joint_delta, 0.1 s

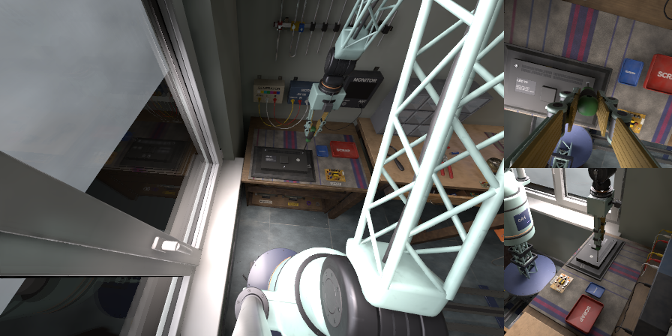R joints 3 38 115 0 27 -9, 716 -35 245, 0 0 -100, 10 -99 0, 30. Torso joints 211. Camera 50 216 882, 54 5 -84, 9 -100 0

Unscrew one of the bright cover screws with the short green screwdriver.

R501500499500501706470
